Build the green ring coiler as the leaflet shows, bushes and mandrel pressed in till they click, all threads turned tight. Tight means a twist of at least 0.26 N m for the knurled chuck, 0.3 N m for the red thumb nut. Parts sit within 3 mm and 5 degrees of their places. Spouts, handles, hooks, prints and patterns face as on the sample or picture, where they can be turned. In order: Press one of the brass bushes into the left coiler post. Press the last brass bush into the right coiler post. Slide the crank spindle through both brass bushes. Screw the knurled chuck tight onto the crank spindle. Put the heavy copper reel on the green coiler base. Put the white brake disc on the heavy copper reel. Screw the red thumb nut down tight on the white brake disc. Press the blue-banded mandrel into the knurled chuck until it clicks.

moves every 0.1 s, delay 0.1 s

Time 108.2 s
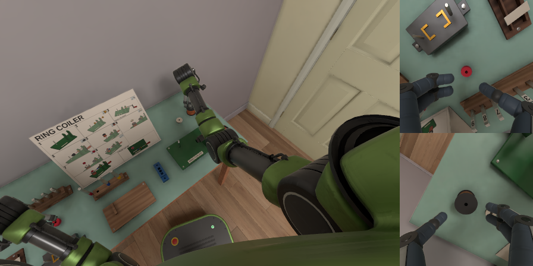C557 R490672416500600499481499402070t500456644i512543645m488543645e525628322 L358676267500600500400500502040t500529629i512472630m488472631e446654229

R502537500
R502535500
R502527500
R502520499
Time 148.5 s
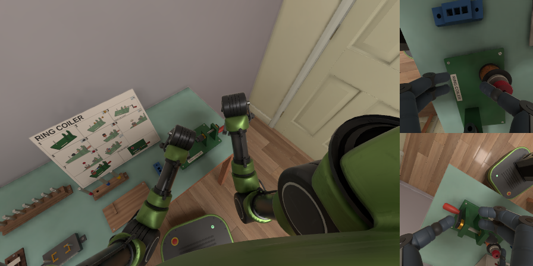C557 R536657362500600500472500404038t500473629i512527631m488527631e548653279 L480677341500600498461502592048t500531632i512465635m488465635e457651251

L484500512500500500500t500505501
L488500516t500506501
L496500518t500505501
L502499518
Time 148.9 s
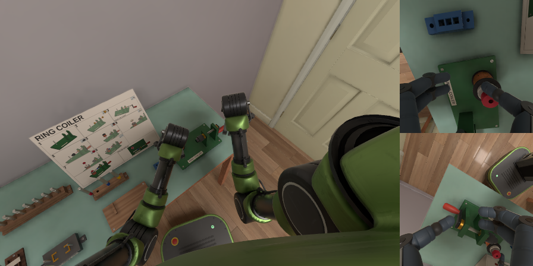C557 R537657362500600500472500404038t500473629i512527631m488527631e548653278 L476677344501600497461503592052t500535633i512465635m488465635e456650253

L509499514t500503501
L513499511
L517499508t500501500
L518500505
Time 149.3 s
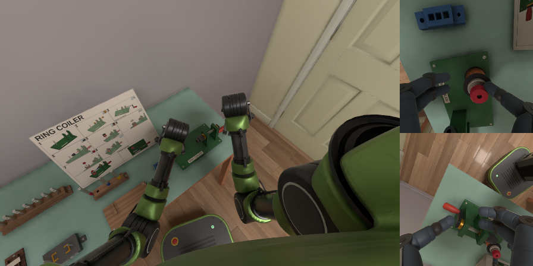C557 R537657362500600500472500404038t500473629i512527631m488527631e549653278 L477677349500600498460502592058t500540635i512465635m488465635e458649257

L520500501t500496499
L520500496t500494499
L518500490t500493499
L514500484t500492498
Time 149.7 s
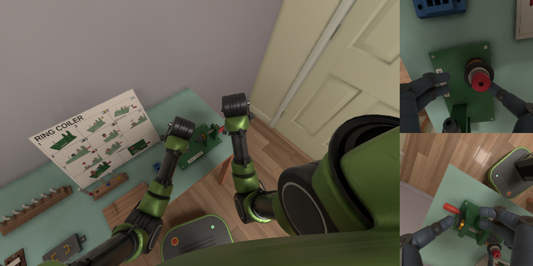C557 R537657362500600500472500404038t500473629i512527631m488527631e548653278 L483677350501600498461502592059t500542634i512465635m488465635e460648258

L507500479t500491498
L501500476t500491498
L493500476t500492499
L486500479
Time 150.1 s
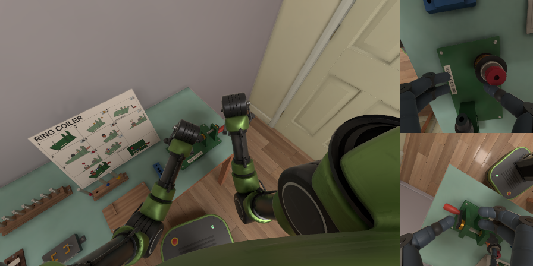C557 R536657362500600500472500404038t500473629i512527631m488527631e548653278 L486677345501600498462502592052t500534633i512465635m488465635e459650254

L480500484
L477501491t500501501
L478501499t500503501
L480500506t500505501
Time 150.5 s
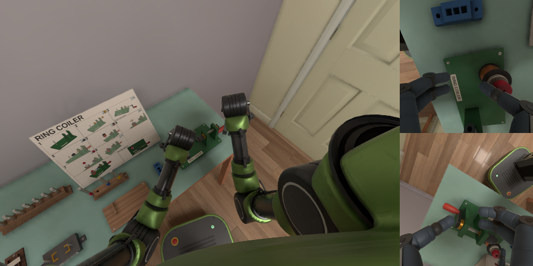C557 R536657362500600500472500404038t500473629i512527631m488527631e548653279 L480677341501600498461502592047t500530632i512465635m488465635e457651251

L484500511t500505501
L488500516t500506501
L496500518t500506501
L503499518
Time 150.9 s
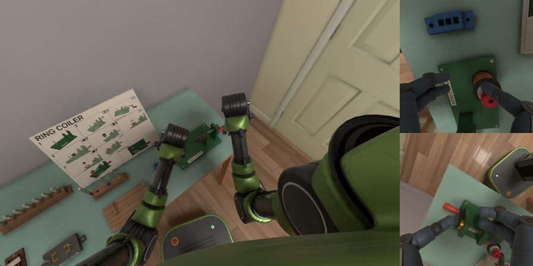C557 R537657362500600500472500404038t500473629i512527631m488527631e548653279 L476678345501600498461502592052t500534633i512465635m488465635e456650253

L509499514t500504501
L513499511
L516499508t500501500
L518500505t500498500
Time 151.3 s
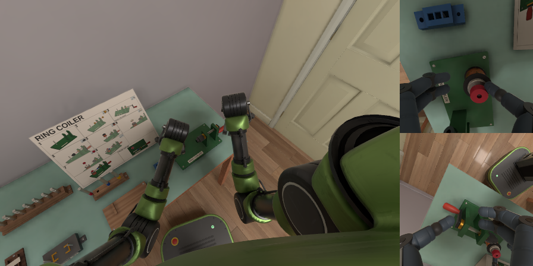C557 R537657362500600500472500404038t500473629i512527631m488527631e549653278 L478677349501600498460502592058t500540634i512465635m488465635e458649257

L519500501t500496499
L520500496t500494499
L518500489t500493499
L514500484t500492499
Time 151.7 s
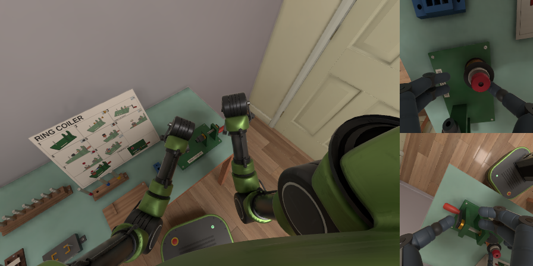C557 R537657362500600500472500404038t500473629i512527631m488527631e548653278 L483677350501600498461502592059t500542634i512465635m488465635e460648258

L508500479t500492498
L501500476t500491498
L493500476t500492498
L486500478t500494499
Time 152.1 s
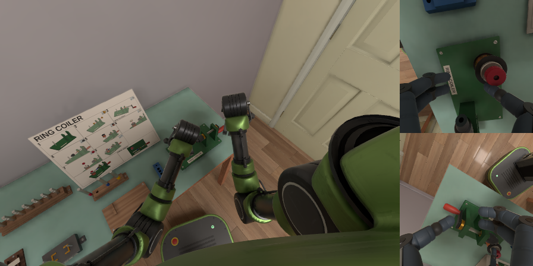C557 R536657362500600500472500404038t500473629i512527631m488527631e548653278 L486677345501600498462502592052t500535633i512465635m488465635e459650254

L480500484t500498500
L477501491t500501501
L478501499t500503501
L480500505t500505502
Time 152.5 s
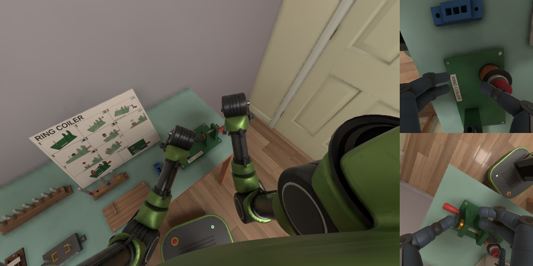C557 R536657362500600500472500404038t500473629i512527631m488527631e548653279 L480677341501600498461502592047t500530632i512465635m488465635e456651251

L484500511t500505501
L488500514t500506502
L493500512t500505501
Lt500505501
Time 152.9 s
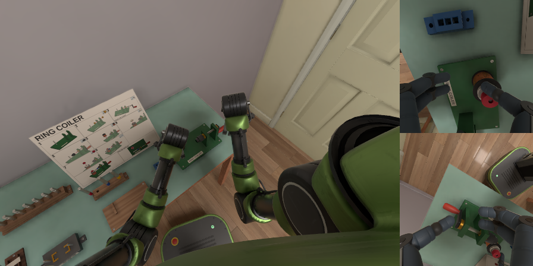C557 R537657362500600500472500404038t500473629i512527631m488527631e548653278 L475678345501600498461502592052t500535634i512465635m488465635e456650253

L499499503
hold
Lt500499500
Lt500498499
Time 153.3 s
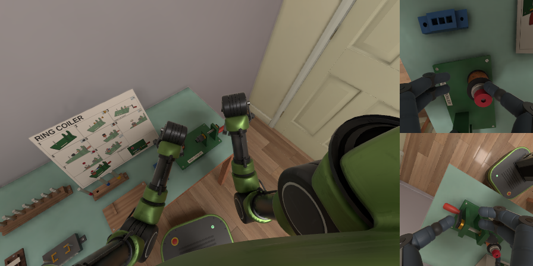C557 R537657362500600500472500404038t500473629i512527631m488527631e548653278 L475678346501600498461502592054t500537634i512465635m488465635e456650254

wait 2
L500499500
L502499501
L503498503
L504498505
L505498506
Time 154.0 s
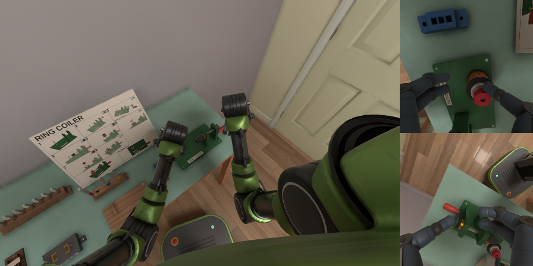C557 R537657362500600500472500404038t500473629i512527631m488527631e548653278 L475678346500600497461503592053t500536633i512465635m488465635e456650255

L506498507
L507498506
L508498506t500499500
L509499504t500498500
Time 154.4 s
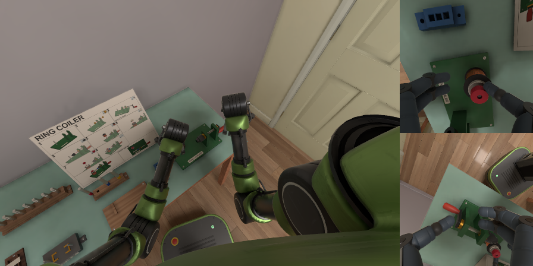C557 R537657362500600500472500404038t500473629i512527631m488527631e549653278 L477677349500600497460503592056t500538634i512465635m488465635e458649257

L509499503t500496500
L510499502
L510499502t500494499
L510499501t500493499
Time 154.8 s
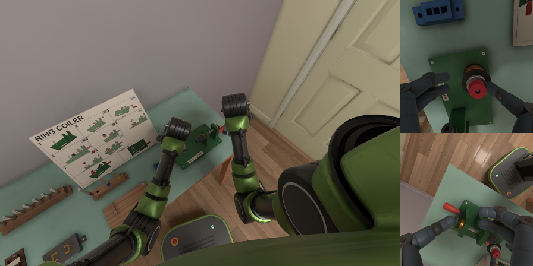C557 R537657362500600500472500404038t500473629i512527631m488527631e549653278 L479677350501600498460502592058t500540634i512465635m488465635e459649258

L510500500t500492499
L509500498t500491498
L509500497t500491498
L509500496t500490498
